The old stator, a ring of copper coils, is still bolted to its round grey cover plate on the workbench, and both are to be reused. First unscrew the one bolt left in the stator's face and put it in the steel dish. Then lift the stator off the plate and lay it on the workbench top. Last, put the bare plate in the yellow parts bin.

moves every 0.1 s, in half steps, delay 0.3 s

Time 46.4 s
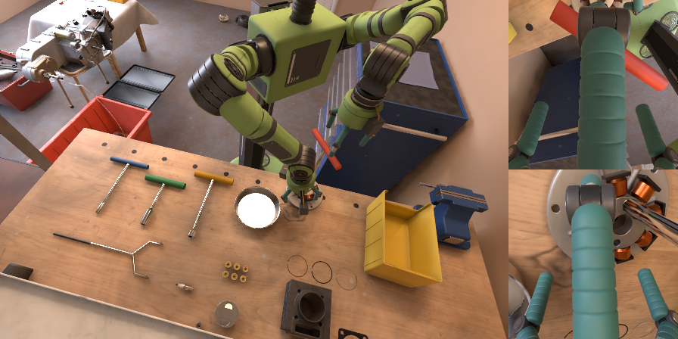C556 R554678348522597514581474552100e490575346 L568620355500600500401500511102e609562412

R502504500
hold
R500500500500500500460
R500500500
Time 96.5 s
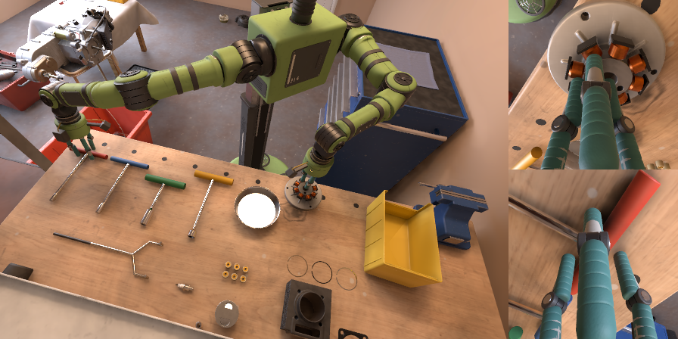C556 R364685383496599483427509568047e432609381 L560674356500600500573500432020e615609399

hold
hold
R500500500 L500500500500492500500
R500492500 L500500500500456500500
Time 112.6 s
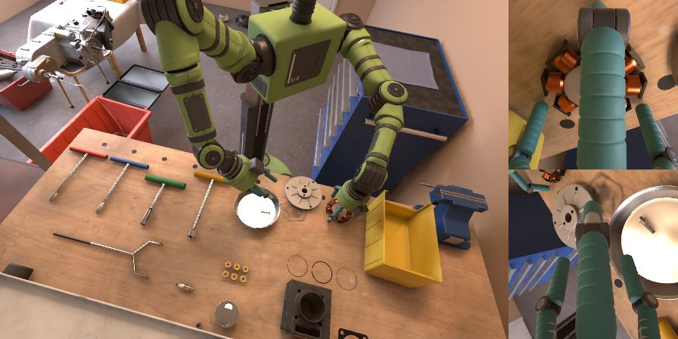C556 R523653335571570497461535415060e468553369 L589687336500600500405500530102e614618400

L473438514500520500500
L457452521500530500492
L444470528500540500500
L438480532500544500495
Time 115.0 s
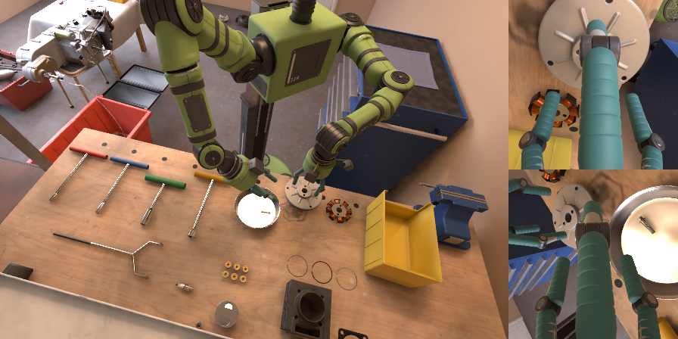C556 R523653335571570497461535415060e468553369 L559669352500600500452500587078e611608398

L500520500500500500495
L500538500
L500550500
L500554500
L500550500
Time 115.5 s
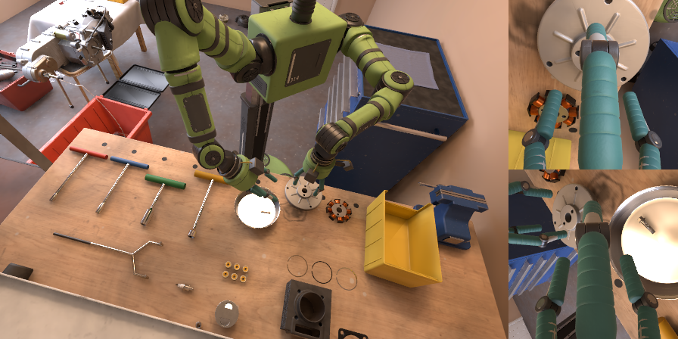C556 R523653335571570497461535415060e468553369 L559671352500600500452500587073e611609398

L500538500
L500526500
hold
hold
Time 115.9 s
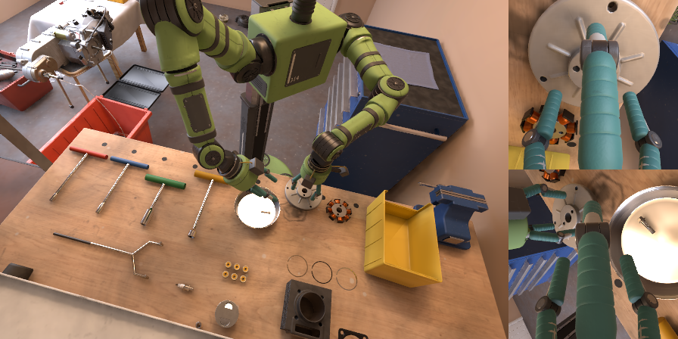C556 R523653335571570497461535415060e468553369 L559680352500600500452500587073e610614398

hold
L500500500500500500466
hold
hold
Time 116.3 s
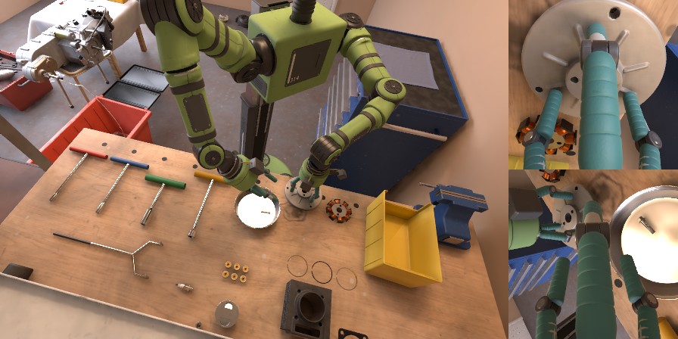C556 R523653335571570497461535415060e468553369 L559682352500600500452500588073e610615399

hold
hold
L500492500
L500480500
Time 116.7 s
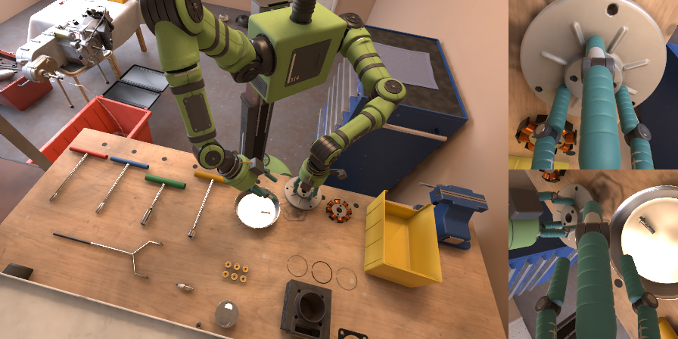C556 R523653335571570497461535415060e468553369 L559682352500600500452500588051e610615399

L500462500
L500446500
L498444500e504464498
L500454500
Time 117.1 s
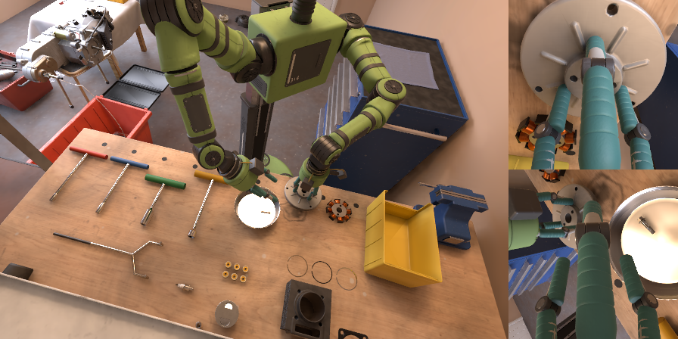C556 R523654334571570497461536415060e468553369 L559680352500600500452500587051e610614399

L500472500
hold
hold
hold
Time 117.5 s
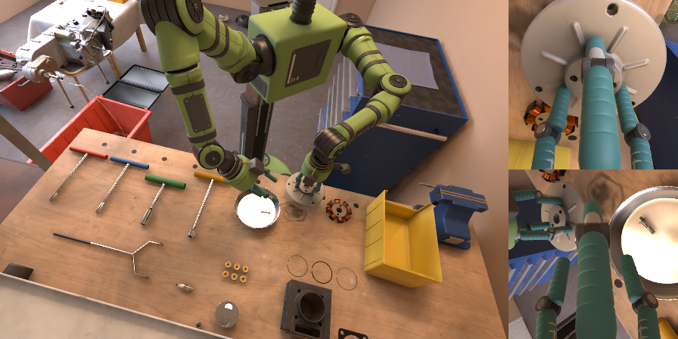C556 R523653335571570497461535415060e468553369 L559673352500600500452500588051e611609398

L510486497498500500500
L523474489496500500500
L548452477492500497500
L568434468488500497500
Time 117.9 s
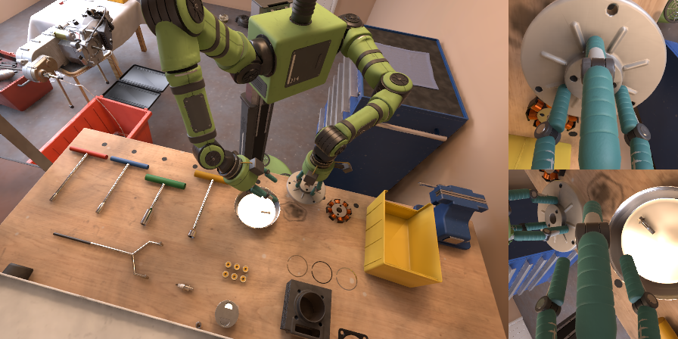C556 R523653334571570497461536415060e468553369 L559672352500600500452500588051e611609398

L585418461486500497500
L593410458484500497500
L595408456484500497500
L597410454484500495500e539450523
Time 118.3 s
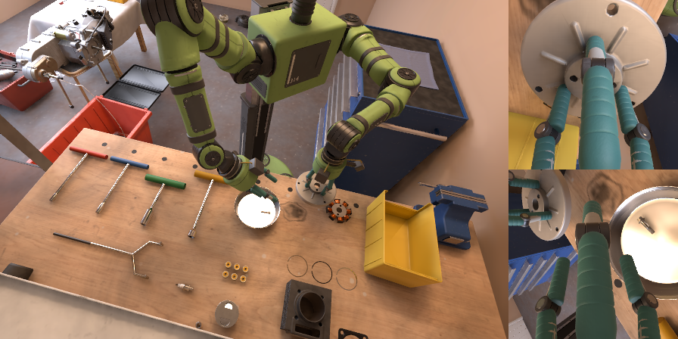C556 R523654334571570497461536415060e468553369 L569663347501600494452506587051e617604400

L601422452486500495500e533458520
L605436451488500495500e527468518
L614458447490500497500e525484518
L620476444490500497500e519496513
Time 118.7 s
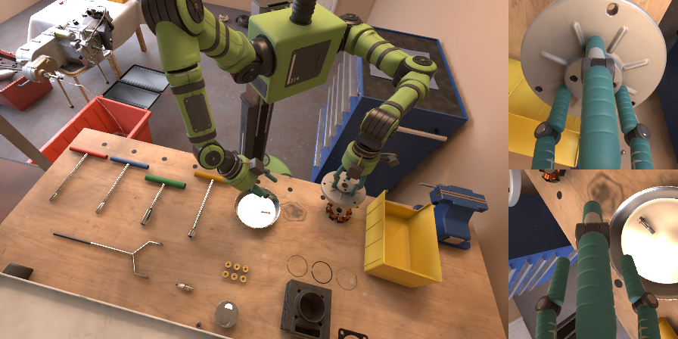C556 R523653334571570497461536415060e468553369 L585648339503599486452514587051e624596404

L624490442e506502504
L626496442492498497500
L620502446
L609510451494500498500
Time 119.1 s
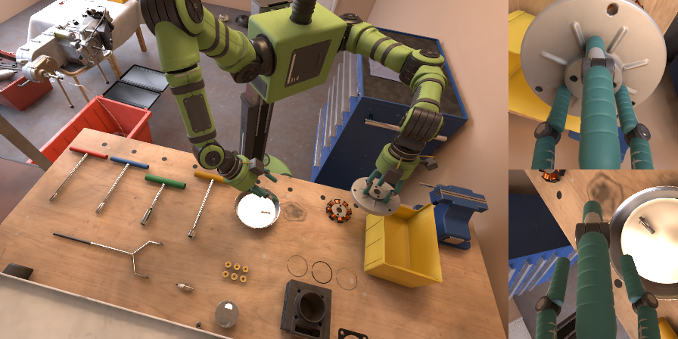C556 R523654334571570497461535415060e468553369 L607643328504598480452519586051e627595406

L583530463494500498500
L554550473
L527572486
L510586495
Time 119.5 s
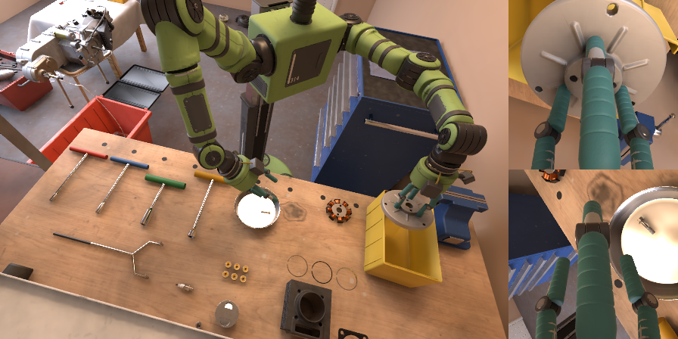C556 R523654334571570497461535415060e468553369 L625646320505597477452522585051e623597403

L500592498
L498592502
L498586502
L498578502
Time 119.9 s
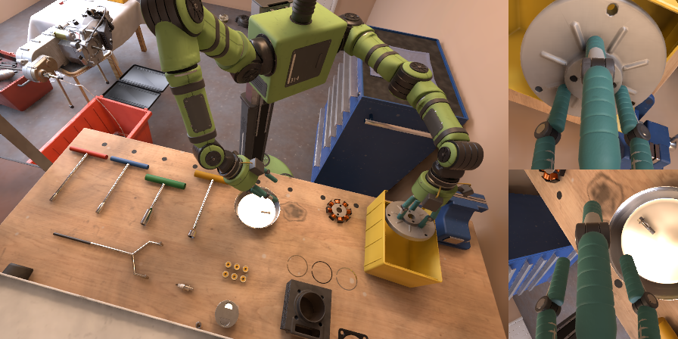C556 R523654334571570497461535415060e468553369 L627661319505597477452523585051e623605403

L498562500
L498546500
L498528502
L500518500500500500517
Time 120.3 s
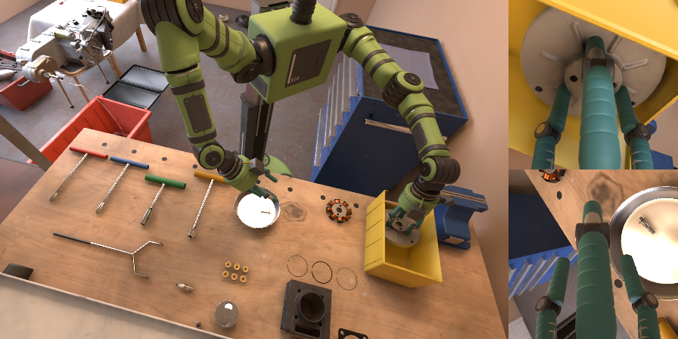C556 R523654334571570497461535415060e468553369 L627674319505597477452523585051e621612402

L500510502
hold
hold
L500500500
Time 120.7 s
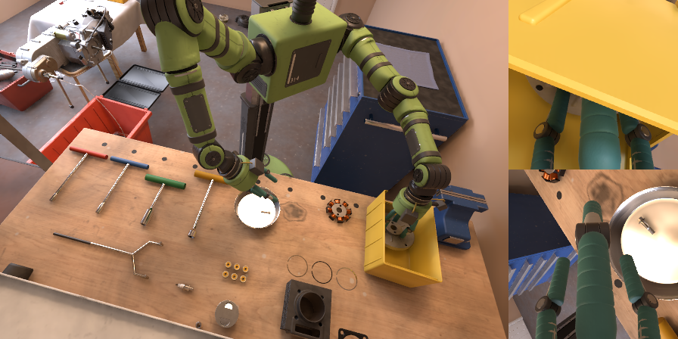C556 R523653335571570497461535415060e468553369 L627677319506597477452523585067e620614402

L500492500
L500480504
L500458506e524474508
L499436508e529458512
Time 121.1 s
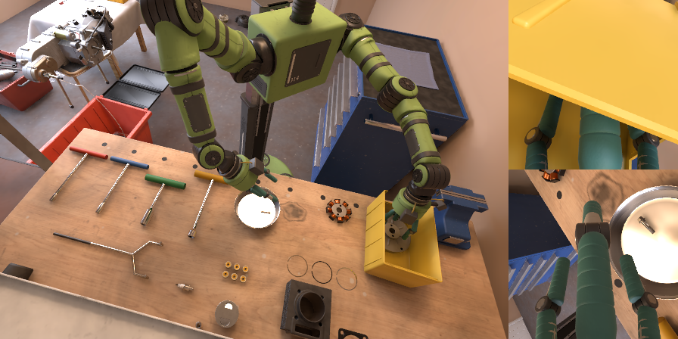C556 R523654334571570497461535415060e468553369 L627677319505597477452523585068e620615402

L499410508
L500388506
L498370504
L497364508
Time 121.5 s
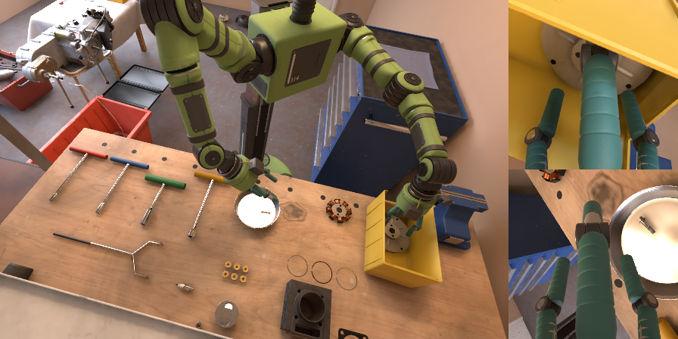C556 R523653335571570497461535415060e468553369 L627668320506597477452523585068e624609403

L492376526
L487398549e552442539
L481428579
L478452599
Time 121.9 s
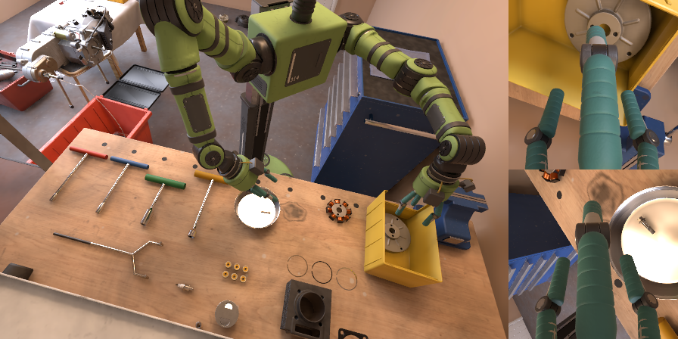C556 R523654334571570497461536415060e468553369 L626646322506597477452523585068e626598405

L480472595
L483484573
L489494543
hold
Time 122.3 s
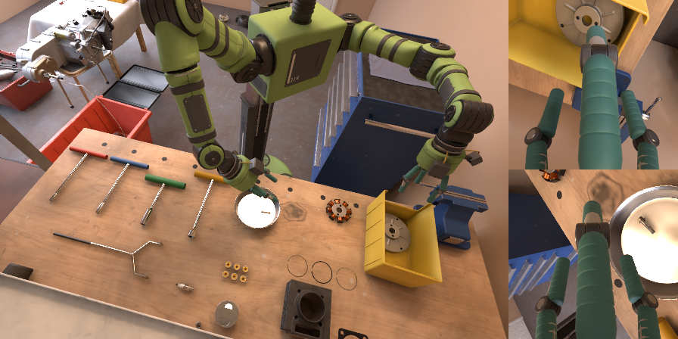C556 R523653335571570497461535415060e468553369 L623635337506597476452524585068e640592415

hold
hold
hold
hold
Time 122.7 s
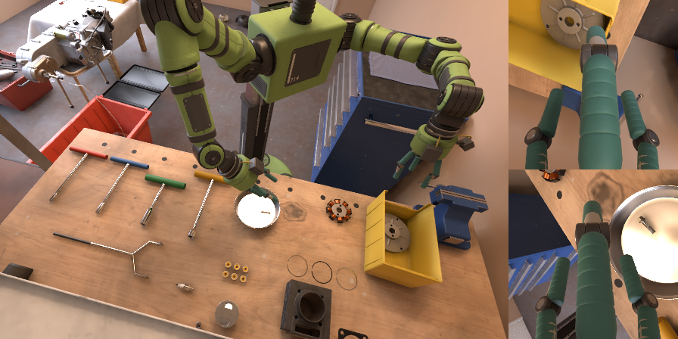C556 R523654334571570497461535415060e468553369 L622635341506597477452523585068e643591419

hold
hold
hold
hold
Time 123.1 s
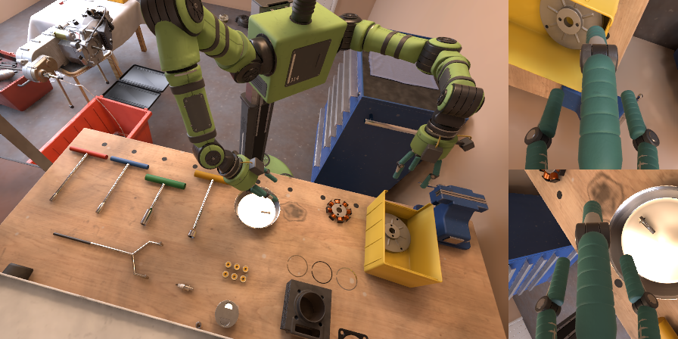C556 R523653335571570497461535415060e468553369 L622635341505597477452523585068e643591419

hold
hold
hold
hold
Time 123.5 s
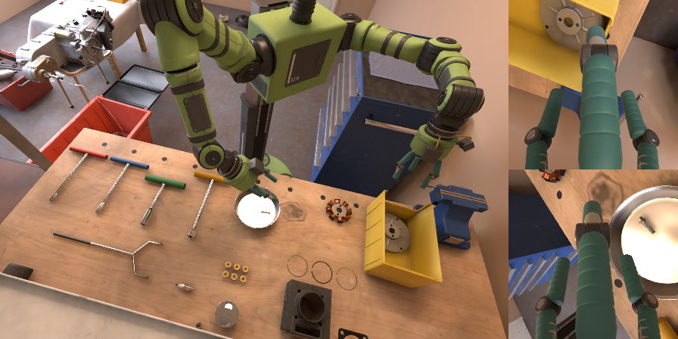C556 R523653335571570497461535415060e468553369 L622635341505597477452523585068e643591419

hold
